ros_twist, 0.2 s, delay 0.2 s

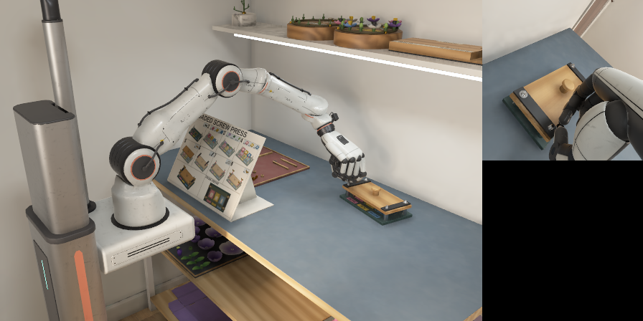R 778 -189 66, 1 -3 -100, 13 -99 4, 0, tips 25 50 155, 26 78 157, 9 63 92, -14 60 81, -31 59 74. Base. Camera -477 -1168 799, 57 72 -38, 78 -62 -1

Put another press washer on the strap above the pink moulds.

twist: {linear: {x: 0.024, y: 0.000, z: -0.005}, angular: {x: 0.00, y: 0.00, z: 0.00}}
gripper: {position: 0.000}
thumb: {thumb_x: 0.000, thumb_y: 0.000, thumb_z: 0.000}
index: {index_x: 0.000, index_y: 0.000, index_z: 0.000}
middle: {middle_x: 0.000, middle_y: 0.000, middle_z: 0.000}
ring: {ring_x: 0.000, ring_y: 0.000, ring_z: 0.000}
little: {little_x: 0.000, little_y: 0.000, little_z: 0.000}
cmd_vel: {linear: {x: 0.000, y: 0.000}, angular: {z: 0.00}}
